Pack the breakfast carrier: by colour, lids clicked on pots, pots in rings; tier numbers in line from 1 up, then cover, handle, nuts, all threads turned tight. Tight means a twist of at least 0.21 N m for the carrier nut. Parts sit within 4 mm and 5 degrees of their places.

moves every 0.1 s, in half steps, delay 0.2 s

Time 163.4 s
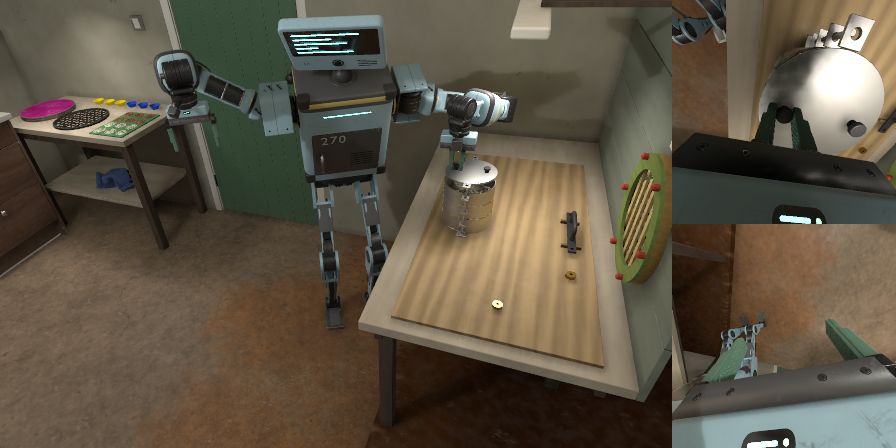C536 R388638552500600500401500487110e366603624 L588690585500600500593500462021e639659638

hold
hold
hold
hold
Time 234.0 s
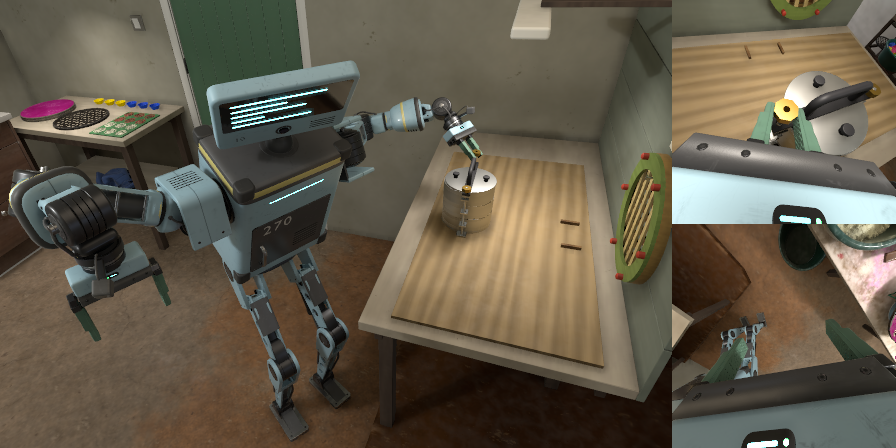C536 R402638383500600500421500439110e348604435 L612688601547564439421500438027e511666640

L497486503528500522500
L497486503526500520500e532452496
L499488504521500517500
L501492504515500511500
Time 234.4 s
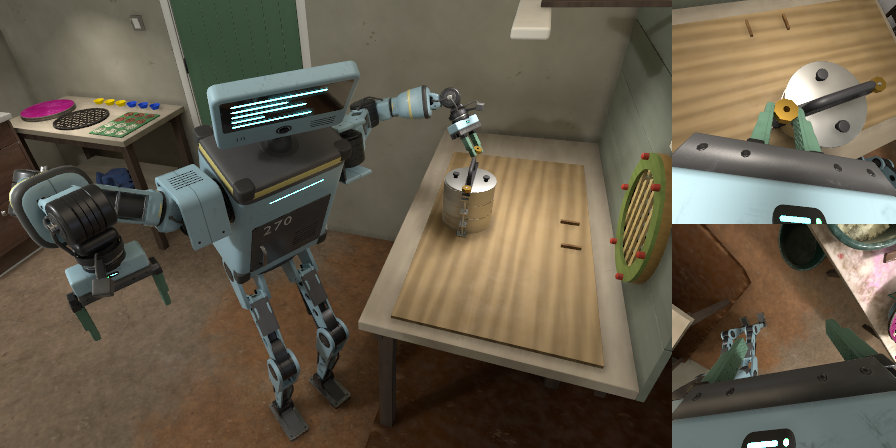C536 R402638383500600500421500439110e348603435 L612685602536581454421500438027e518653640

L499496502510500508500
hold
L500498500
hold
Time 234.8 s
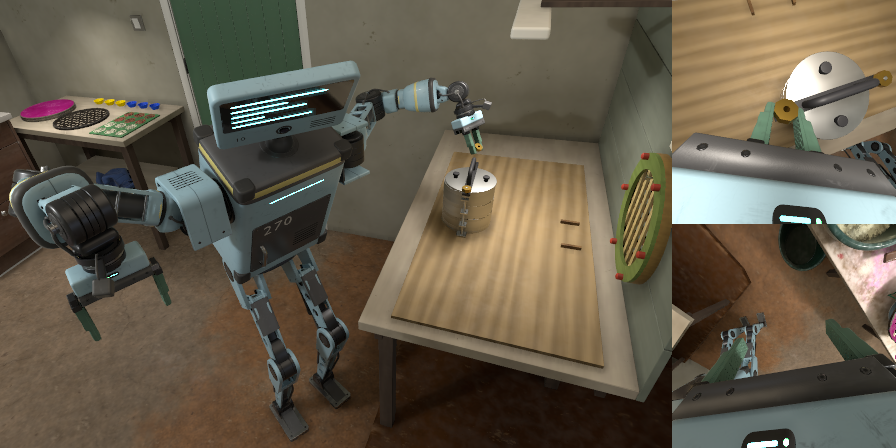C536 R402638383500600500421500439110e348604435 L612683602529588463421500438027e521648640

hold
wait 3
L503504510498500499500
L507508525497498497500
L514518546495494495500
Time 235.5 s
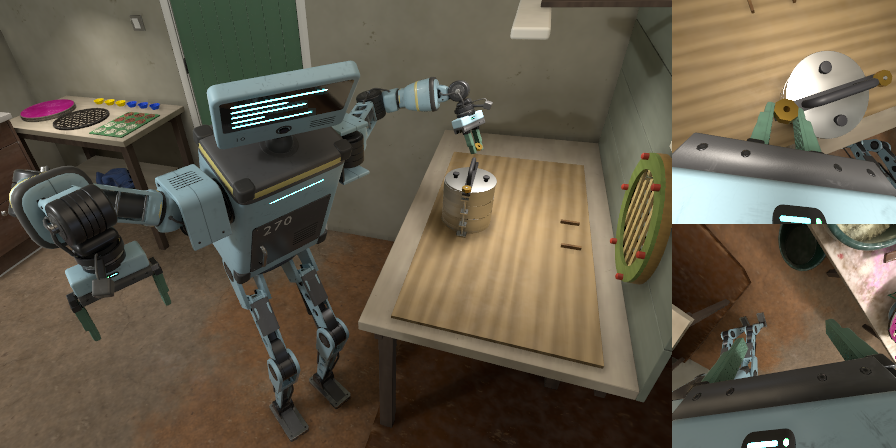C536 R402638383500600500421500439110e348604435 L612683603529588462421499438027e521649640

L521528565492490494500e492526502
L523546573489488490500e492538502
L523564573489488490500e494544500
L518580559489488488500e489550499
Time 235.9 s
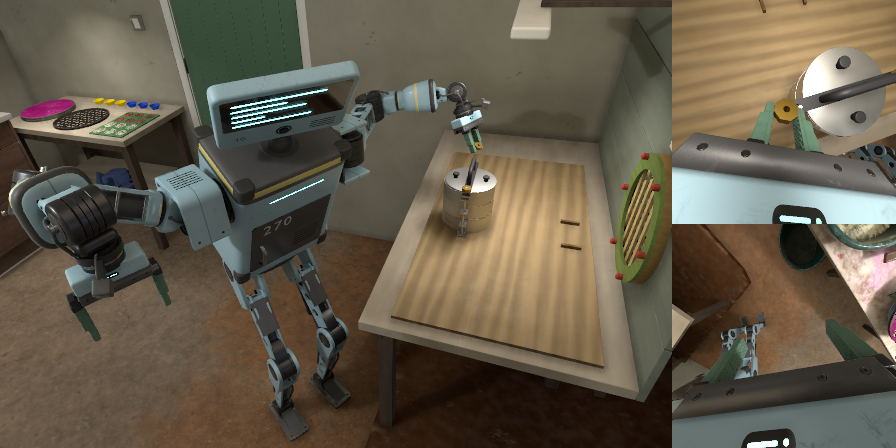C536 R402638383500600500421500439110e348603435 L615688614534585460425499434027e520654640

L513590542491488488500e487554497
L510598529491490490500e490558492
L507600519492490492500e493560489
L504594514492492492500e493558487
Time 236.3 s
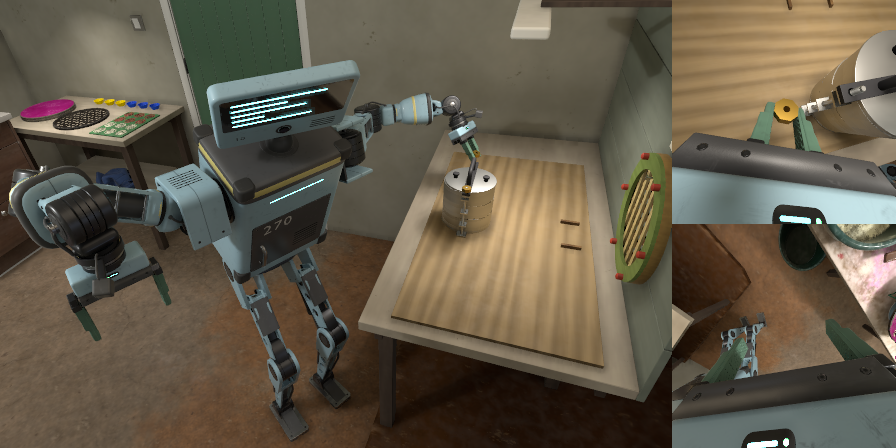C536 R402638383500600500421500439110e348603435 L619706626545578456430500428027e518666639

L503580512494492491500e495552487
L503558510497494495500
L501534504497496497500
L501516502
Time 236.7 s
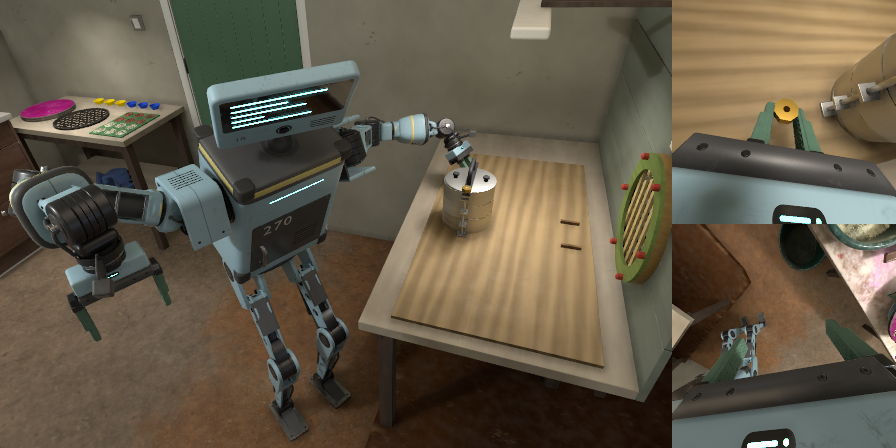C536 R402638383500600500421500439110e348603435 L620725629552573455435499424027e517677636

hold
hold
hold
hold
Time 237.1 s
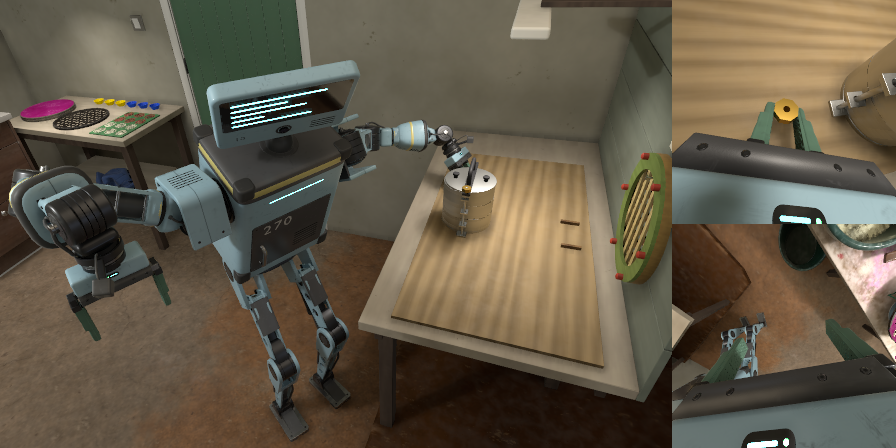C536 R402638383500600500421500439110e348603435 L620729629553572455436499423027e517678636

hold
L500510500
L500522500
L500532500502500499500
L500536500
L500530500
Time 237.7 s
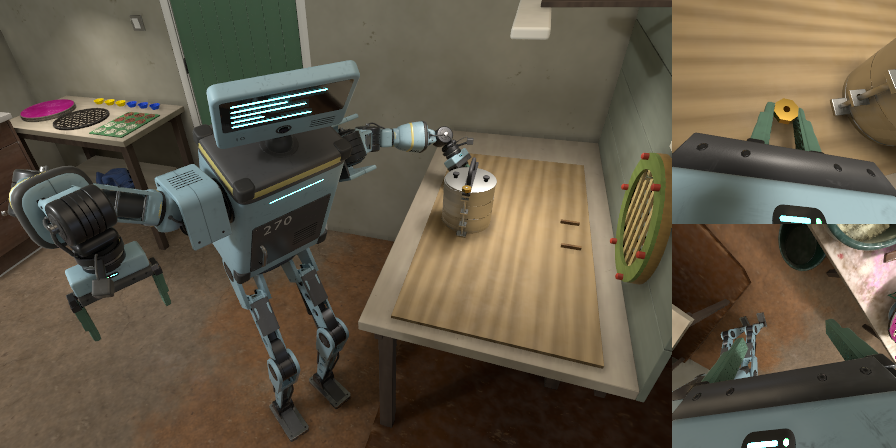C536 R402638383500600500421500439110e348603435 L620732629553572455436500423027e517680635

L500520500
hold
L500502500500500500519
hold
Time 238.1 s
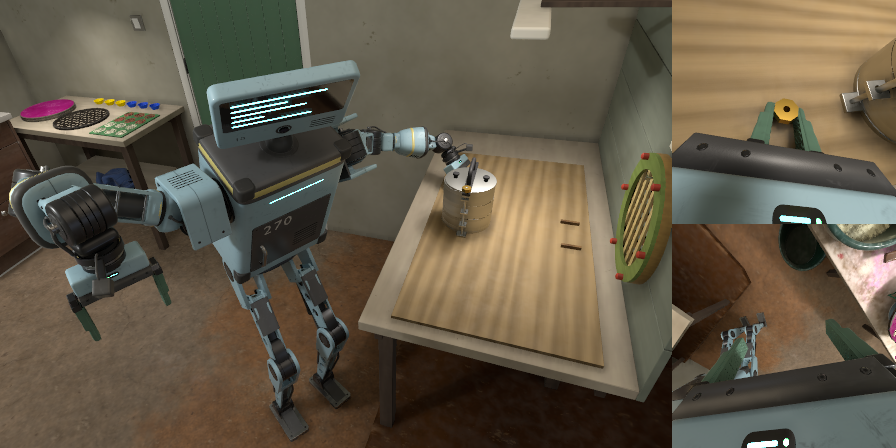C536 R402638383500600500421500439110e348603435 L620737629553572456436500423027e518682634

hold
hold
L501500502
L501488502
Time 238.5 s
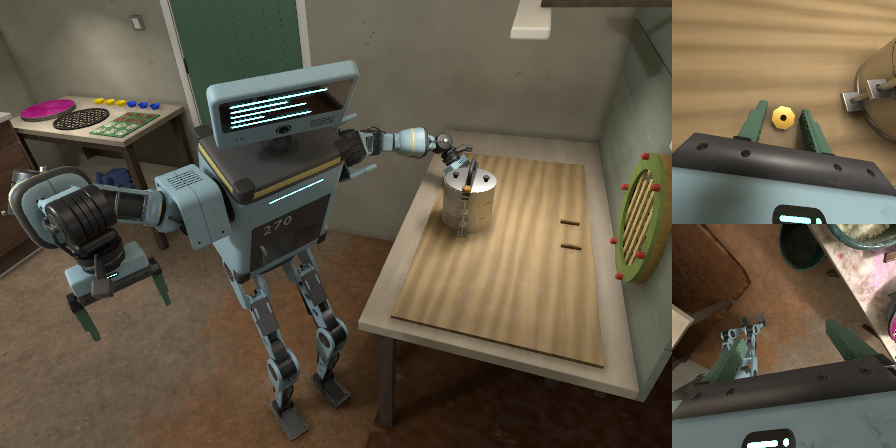C536 R402639383500600500421500439110e348603435 L620737629553572456436500423046e518682634

L500474500e497492505
L499462498e493490506
L500460500
L500472500505504505500
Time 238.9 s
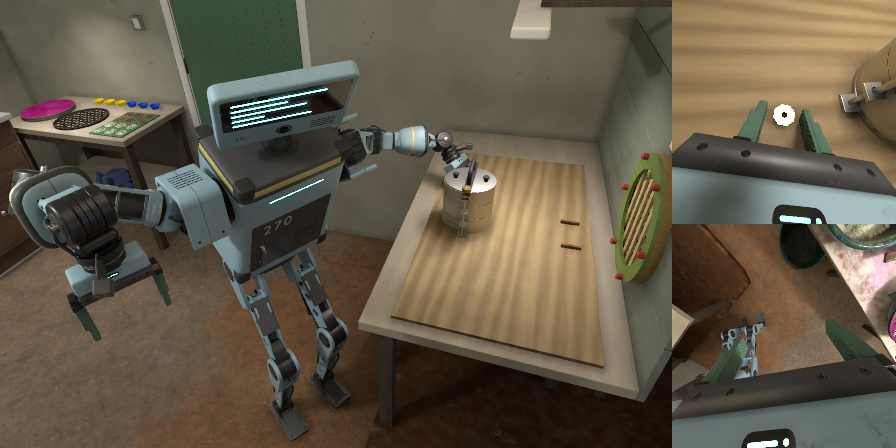C536 R402638383500600500421500439110e348603435 L620734629553572456436500423046e517680635

L499488498511508510500
L499496498514514515500
L498496501518518520500
L498494501522520521500
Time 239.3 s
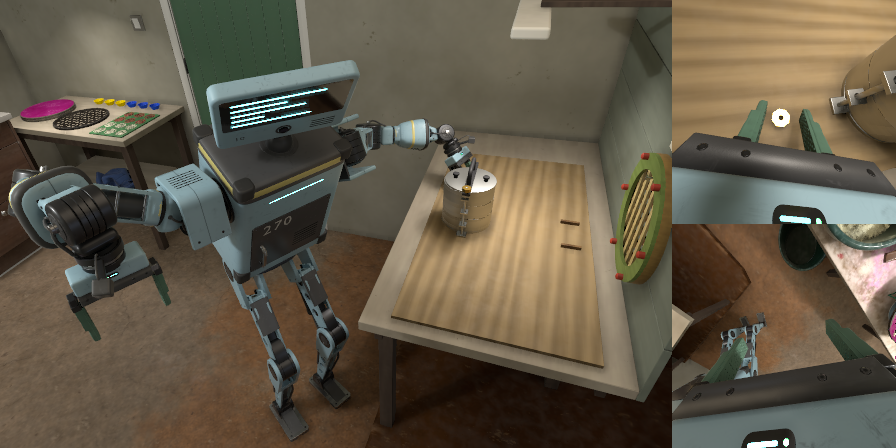C536 R402638383500600500421500439110e348603435 L620729629548577458433501426046e520674636

L498494499522520521500
L498494501523520519500
L499492502525522518500
L499492502525522518500e540470487
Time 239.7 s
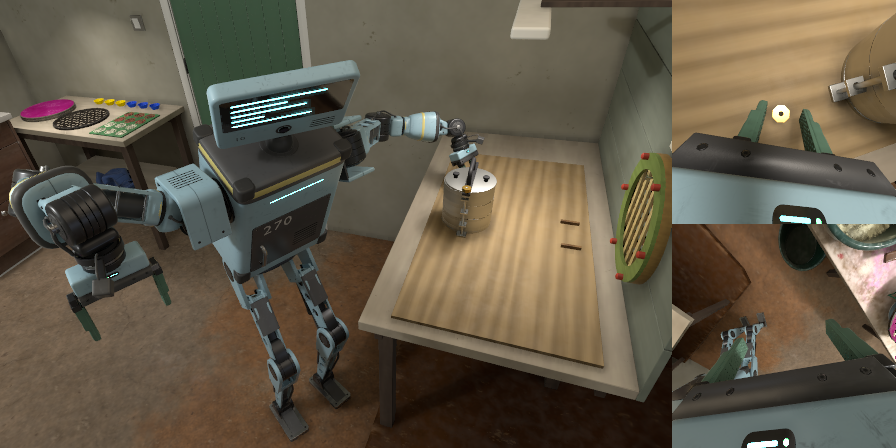C536 R402638383500600500421500439110e348603435 L620727629529589465422500437046e530664635

L498492501525520518500e540478486
L499492502527520516500
L499492504528520513500
L501492504526518512500
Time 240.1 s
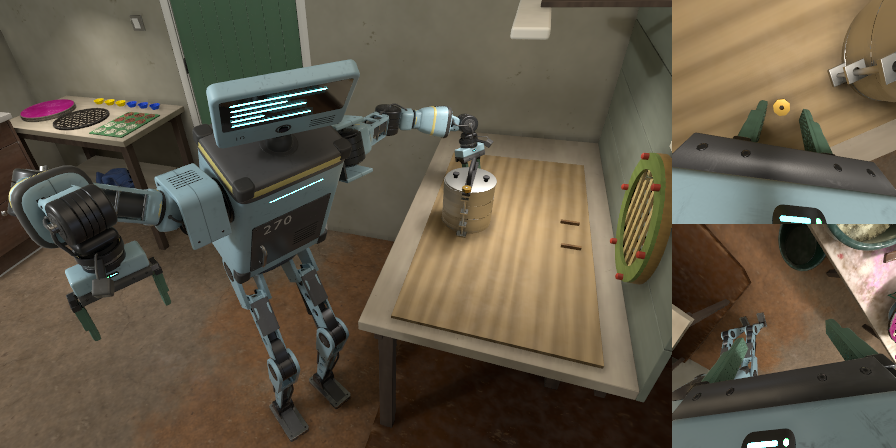C536 R402638383500600500421500439110e348603435 L619726629512597480413500451046e538658632

L501492502521516511500
L501494502517512508500
L501496502512508505500
hold
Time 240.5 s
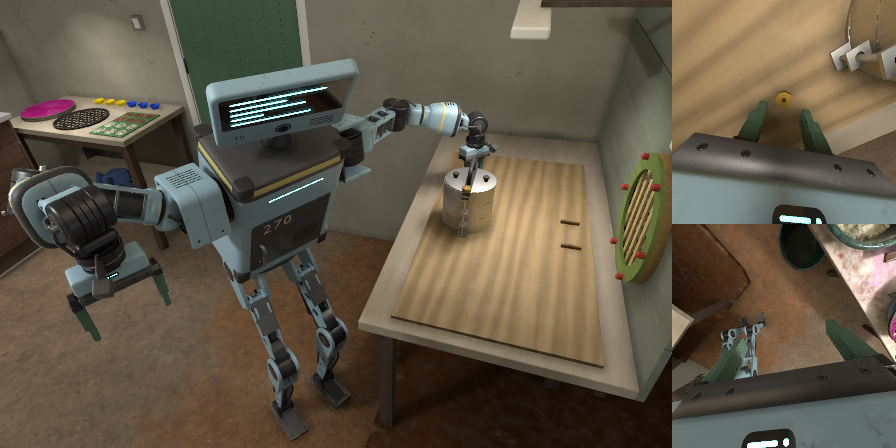C536 R402639383500600500421500439110e348603435 L619724630502600497407500463046e543654630

hold
hold
hold
hold
L500502500500504500500
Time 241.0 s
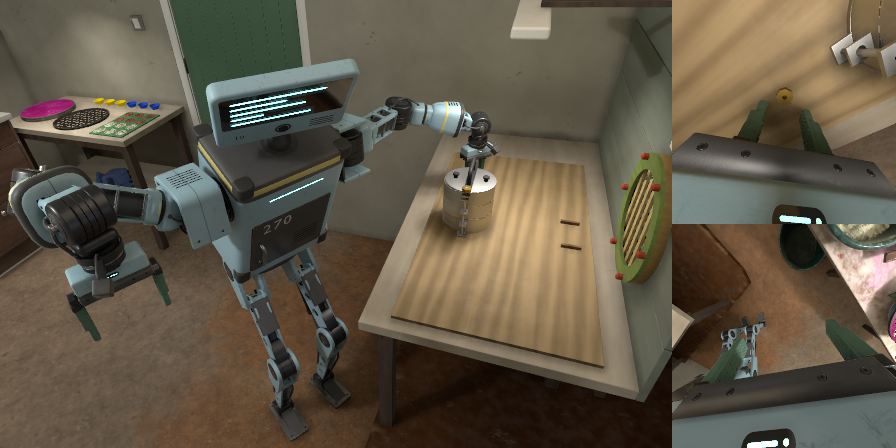C536 R402638383500600500421500439110e348603435 L619724630500600501406500465046e544653629

L500506500500510500500
L500514500500516500500
L500520500500522500500
L499522498498526501500
L499522498498526501500e503514497
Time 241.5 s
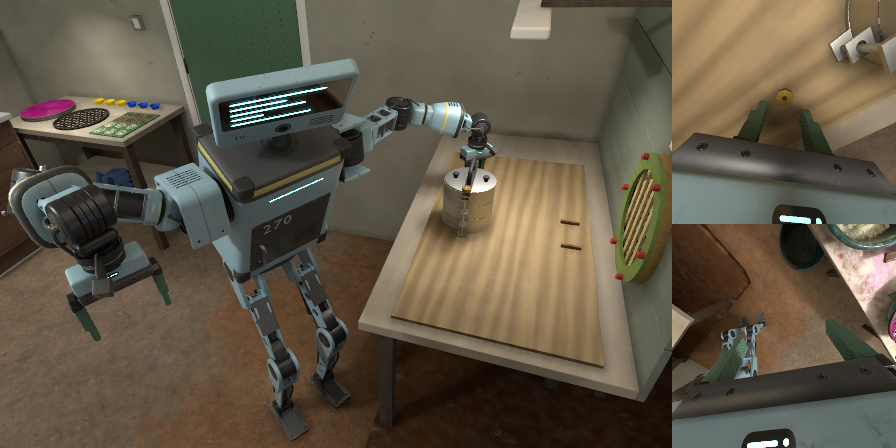C536 R402638383500600500421500439110e348603435 L619726630500600501404500474046e544653629

L500520500499520498500
L500520500499514498500
L500528500
L500540500
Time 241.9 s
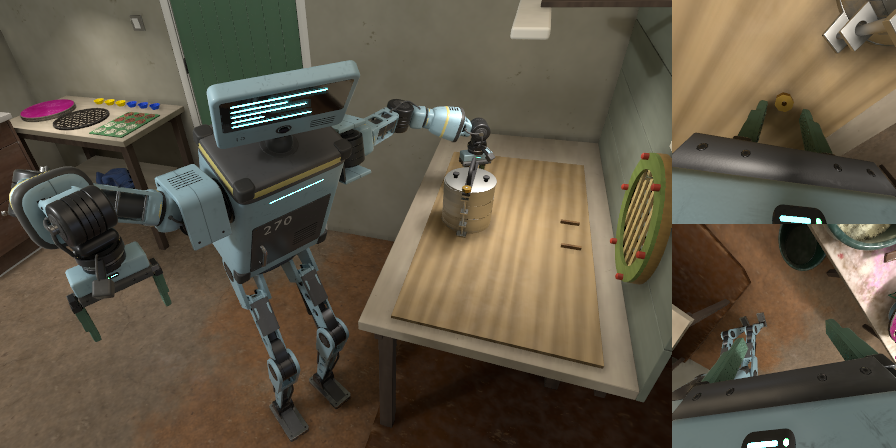C536 R402638383500600500421500439110e348603435 L619731630500600500400500490046e544656629

L500534500
L500524500
hold
hold
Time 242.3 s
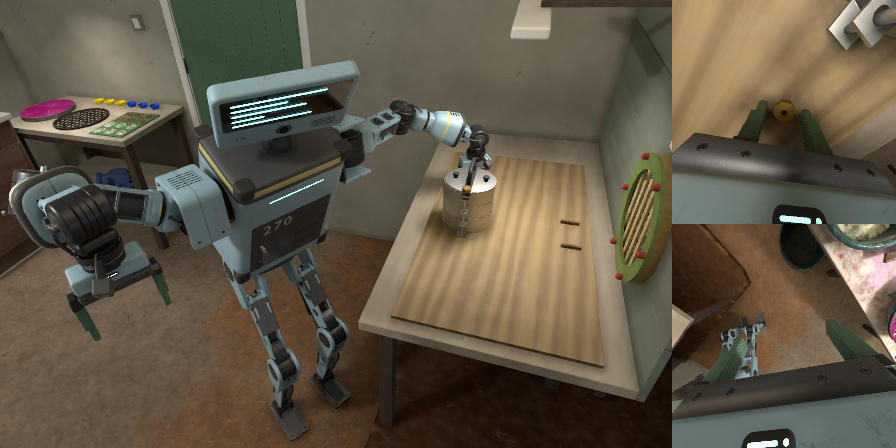C536 R402638383500600500421500439110e348603435 L619737630501600500400500492046e546657628

L500500500
L500500500500500500460
L500500500500500500460
L500500500500500500460
